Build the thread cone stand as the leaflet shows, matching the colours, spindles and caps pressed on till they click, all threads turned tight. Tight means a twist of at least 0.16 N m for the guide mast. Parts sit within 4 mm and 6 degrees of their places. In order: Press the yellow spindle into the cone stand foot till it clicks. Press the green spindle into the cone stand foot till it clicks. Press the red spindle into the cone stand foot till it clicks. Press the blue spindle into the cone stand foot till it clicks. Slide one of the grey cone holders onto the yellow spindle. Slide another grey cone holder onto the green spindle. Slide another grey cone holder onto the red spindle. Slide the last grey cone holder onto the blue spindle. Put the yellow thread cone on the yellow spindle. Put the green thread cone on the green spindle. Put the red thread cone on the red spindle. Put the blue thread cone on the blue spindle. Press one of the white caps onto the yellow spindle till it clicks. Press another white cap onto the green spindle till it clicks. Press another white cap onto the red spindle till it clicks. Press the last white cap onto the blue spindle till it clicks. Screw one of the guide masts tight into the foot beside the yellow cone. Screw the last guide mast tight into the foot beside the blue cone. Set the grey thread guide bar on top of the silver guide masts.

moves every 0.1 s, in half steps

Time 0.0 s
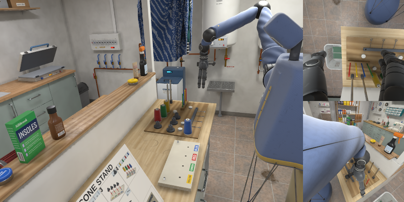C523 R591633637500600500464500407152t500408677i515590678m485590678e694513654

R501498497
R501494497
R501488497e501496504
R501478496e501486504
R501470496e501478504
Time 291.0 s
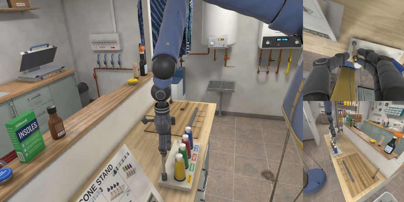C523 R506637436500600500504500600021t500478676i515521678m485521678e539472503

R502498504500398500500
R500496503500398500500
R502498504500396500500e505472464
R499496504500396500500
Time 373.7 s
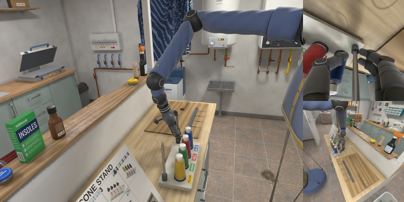C523 R526667507534594504488500599024t500476677i515523678m485522678e560517559

R498526499t500506500m500495500
R500524497t500506500i500499500m500495500
R502518497t500506500i500501500m500495500
R502512497t500501499i500499500m500499500
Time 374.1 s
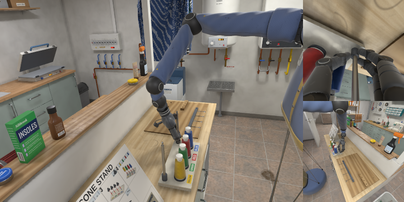C523 R526671507534594505488499599017t500481678i515522678m485520679e559521558

Rt500508496i500493498m500493497
Rt500515493i500487496m500487495
Rt500520491i500484494m500483493
hold
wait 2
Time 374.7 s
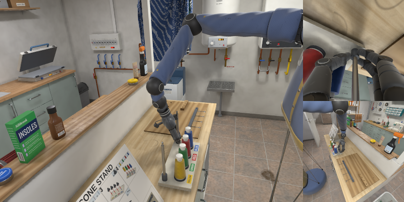C523 R526672507534594505488499599014t500483676i515520677m485518678e558522558

R500498497500510500500
R500498497500522500500
R498498499500536500500
R500498500500546500500
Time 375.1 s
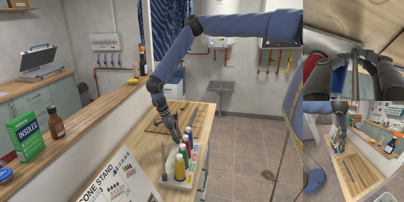C523 R526672507535594500503499600014t500483676i515520677m485519678e561524561

R500498500499552502500
R500498500499556502500
R500498500500556500500t500516493i500487496m500485494
R500498500500554500500t500518492i500485495m500483494
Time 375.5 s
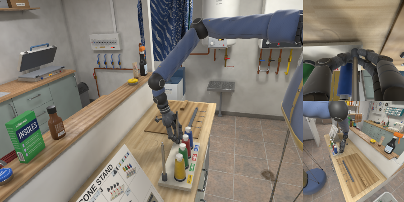C523 R525672508531594485545499589014t500483676i515520677m485519678e571529570

R500498500500554500500e548524539
R500498500500554500500
R503498500500554500500t500516493i500487495m500485494
R503498500499554502500t500518492i500485495m500483493
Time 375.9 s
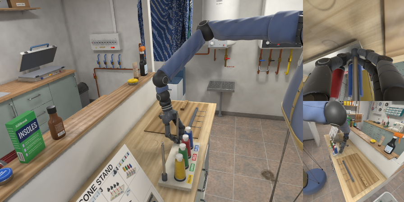C523 R525672508523594475576499565014t500483676i515520677m485519678e582533578

R503498500499554502500
R503498500499552502500
R503498500500542500500t500516493i500487495m500485494e546518525
R502498497500530500500t500518492i500485495m500484494
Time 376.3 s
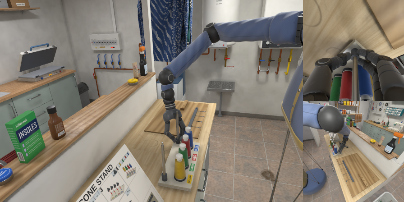C523 R525672509513594468593499536014t500483676i515520677m485519678e593538585

Rt500516493i500487495m500485494
Rt500513494i500489496m500487495
Rt500515494i500488496m500486495
Rt500517493i500486495m500484494
Rt500514494i500489496m500487495
R501498496500500500500t500505498i500496499m500496499
Rt500499500i500501500m500501500
Rt500498500i500502500m500502500
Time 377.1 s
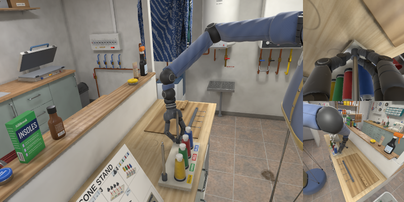C523 R525672509511594468595499532017t500481676i515522678m485520678e595538586

Rt500497500i500503500m500503500
Rt500496500i500503500m500503500
Rt500497500
Ri500502500
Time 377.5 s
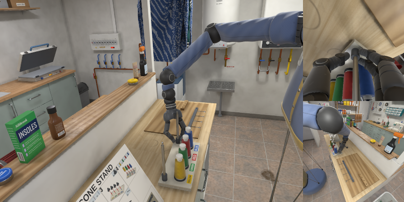C523 R525672508512594468595499532024t500478676i515525678m485523678e595539586

R501498498500498500500i500501500
R501498498500484500500t500498500i500499500
R501498496500466500500i500498500
R499496492500440500500t500498500e432474461
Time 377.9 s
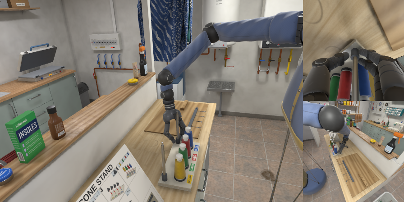C523 R525672508515594469590500544026t500476676i515525678m485524678e592538584

R498496493500422500500
R498496493500412500500
R500498493500410500500
R502496491503410500500e407460427
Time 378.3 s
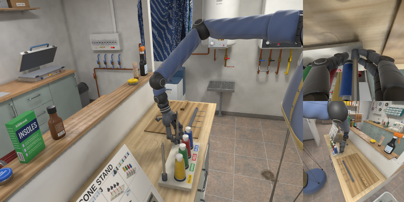C523 R525673507531594485542501591026t500475676i515524678m485524678e574530573

R503494492503414500500e416460429
R502494494501430498500e436470442
R502494497501452498500
R505502496501474498500
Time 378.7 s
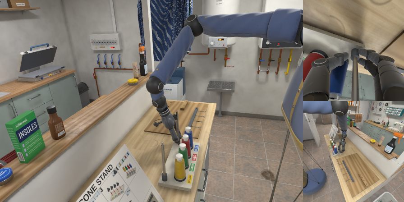C523 R526673507535594499501500600026t500475676i515524678m485524678e561524561

hold
hold
hold
hold
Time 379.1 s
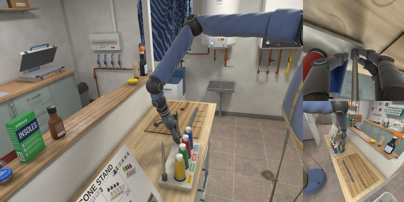C523 R526672507535594501497500600026t500475676i515524678m485524678e560523560

hold
R501496496
R501496496
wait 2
Rt500504500i500496500m500494499
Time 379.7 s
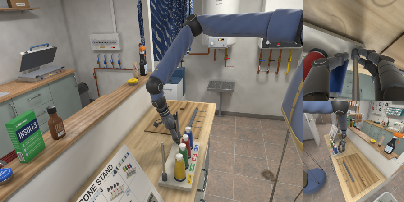C523 R526672507535594501497500600026t500475676i515524678m485524678e560523560

Rm500494499
Rt500504500i500496500m500499500
Rt500504500i500501500m500501500
Rt500504501
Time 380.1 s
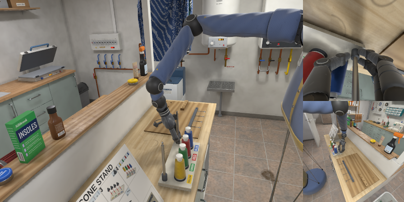C523 R526672507535594501497500600020t500480676i515522678m485522678e560523560

Rt500504501
Rt500505500
Rt500503498i500496499m500496499
Rt500510495i500490497m500489497
Rt500517491i500484494m500484494
Rt500519491i500484494m500484494
hold
Ri500485495m500485495
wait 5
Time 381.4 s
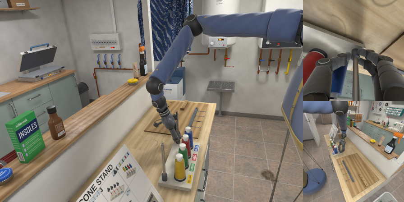C523 R526672507535594501497500600014t500484676i515521677m485521678e560523560

R501496498502506501500
R500496500502518501500
R500496500500532500500t500516493i500487496m500487495
R500496500500546500500t500513495i500490497m500490497
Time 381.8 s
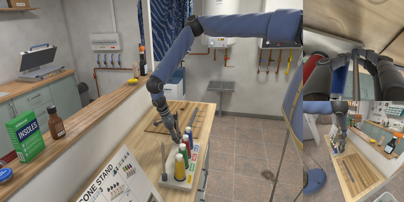C523 R526672507534594497509499600014t500484676i515521677m485521678e563525563

R499496502500556500500t500515494i500489497m500488496
R502496501500558500500t500517493i500487496m500486496
R502496501500558500500t500518491i500486495m500484494
R503498500500560500500e555528544
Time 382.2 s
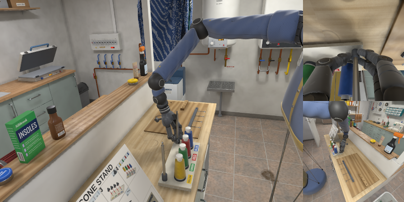C523 R525672508530594484548499588014t500484676i515520677m485521678e573530572

R504496498500560500500
R506496499500560500500
R507496498499560502500
R508496496497560500500i500489496m500482493
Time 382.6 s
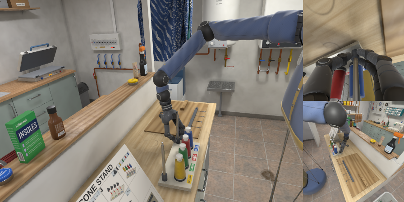C523 R524672509521594474580499561014t500484676i515518677m485523678e585535581

R509496492498554499500
R508496489498542499500e545518524
R505496486498528499500t500518492i500490496m500482494e529510515
R505496486e517508508
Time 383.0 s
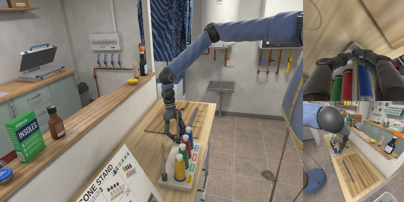C523 R525672510512594469594500534013t500485675i515515676m485524678e595538586

Re506506502
R504496485497502500500
hold
hold
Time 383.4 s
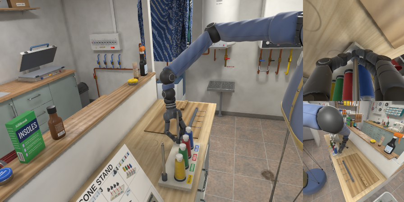C523 R525672510511594469595500533013t500485675i515515676m485524678e596538586

Rt500509496i500495498m500490497
Rt500501500i500501500m500499500
Rt500499500i500502500m500501500
Rt500497500i500503500m500502500
Rt500496500i500504500m500503500
Rt500491500i500507501m500504499
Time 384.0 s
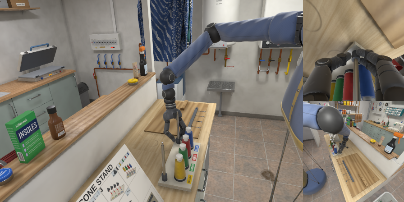C523 R525672510511594469595500532018t500482676i515517676m485528679e596538587

Rt500492501i500510502
Rt500494501i500512503
Rt500497501i500512503m500500501
Rt500498500i500508501m500497500
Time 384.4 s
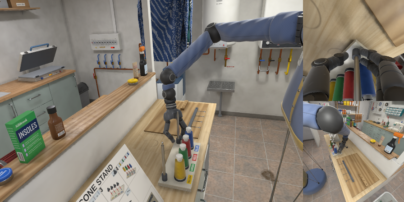C523 R525672508511594468595500532033t500474677i515528678m485531678e596538586

R500494500i500500501m500495500
R500484500i500496500
R501466498
R502444497i500497499
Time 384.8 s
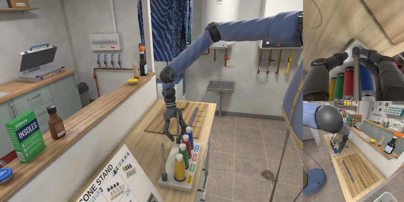C523 R525669508511594468595500532032t500473676i515528679m485527678e597537587

R502420497
R501402496e513450510
R500396497
R500394497
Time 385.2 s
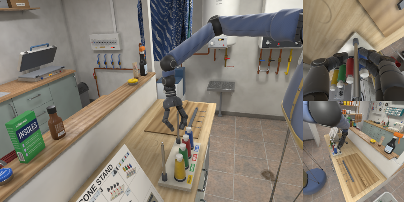C523 R525650508510594468595501532031t500473676i515526678m485526678e600527589

R500402497
R500412497e510454503
R500434497
R500454497
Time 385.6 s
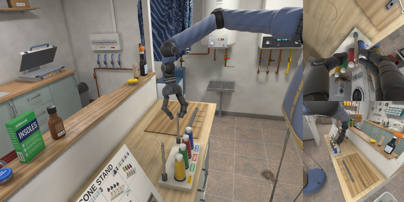C523 R525633508510594468595501532031t500473676i515526678m485526678e603518590

R502474497
hold
hold
R500498497
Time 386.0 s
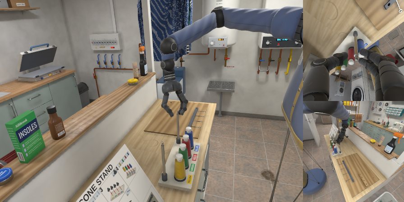C523 R525630508511594468595500532031t500473676i515526678m485526678e604516590

hold
Rt500497501i500503501m500503501
Rt500482506i500518505m500518505
Rt500462506i500535505m500535505
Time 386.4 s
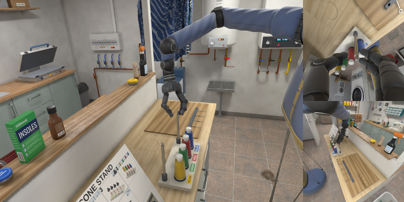C523 R525630508511594468595500532042t500467679i515531680m485531680e603516590

Rt500445500i500553500m500553500
Rt500456495i500547495m500547495
hold
Rt500488496
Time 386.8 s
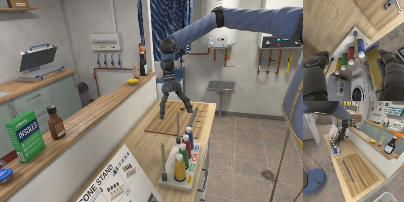C523 R525630508511594468595500532151t500413678i515587679m485587679e603516590

Rt500493498
hold
Rt500499500
R502490497t500510500i500492500m500492500
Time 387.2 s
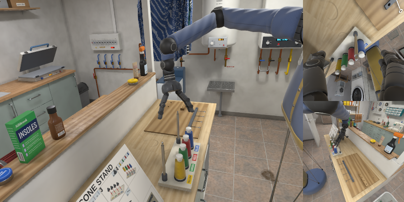C523 R525630508511594468595500532152t500406676i515590678m485590678e603516590

R502480497t500514500i500488500m500488500
R503468500i500489500m500489500
R505460504501502498500t500509499i500489499m500489499
R512466517503506500500t500507500i500489500m500489500
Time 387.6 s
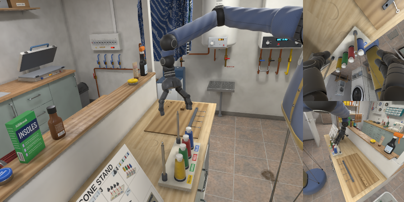C523 R526624509511594468595500532132t500421677i515576678m485576678e605514591

R519484535504510501500t500507500i500489500m500489500
R529508555508514503500t500506500i500488500m500488500
R537530573510518503500t500507500i500488500m500488500e566512525
R546546585512522501500t500508500i500488500m500488500e573518526
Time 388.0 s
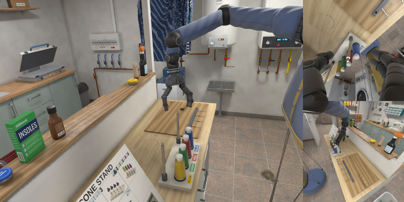C523 R531626520506596471598500522108t500430677i515561678m485561678e616514595

R548556592513526502500t500508500i500488500m500488500e577526524
R549564595514526501500t500509500i500488498m500488498e575528524
R549566595514526501500t500509500i500488493m500488493
R547566594514524501500t500510500i500489488m500489488
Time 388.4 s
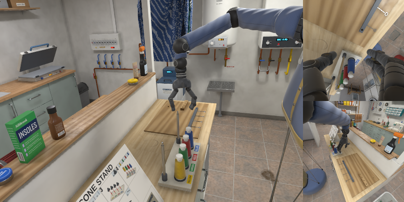C523 R540639541501598479600500503082t500441677i515545676m485545676e632519600

R549568595516524499500t500510500i500494493m500495493
R549566595516526499500t500510498i500497495m500497495
R549566595516526499500t500512490m500499498e554522508
R547566594516524499500t500508494i500499499m500498499e545520507
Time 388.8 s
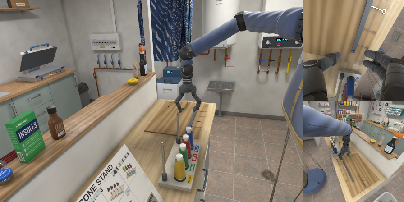C523 R551654562499599488599499485061t500454674i515538667m485538667e645525602

R545564592516524499500t500506502i500495498m500495498e539522505
R543558583514524498500t500501498i500501500m500501500
R537550571511520498500t500503497i500499500m500499500
R526536552508514499500t500507494i500497499m500497499
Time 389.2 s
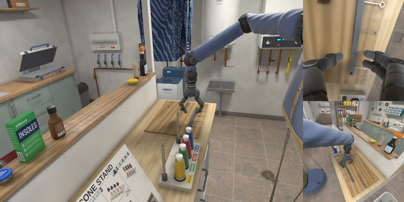C523 R558666578499600496595499470054t500460671i515537666m485537666e652529603

R517522533507508498500t500500496i500501500m500501500
R509508514506504499500t500498496m500503500
R503500502t500496498i500503501
Ri500502500
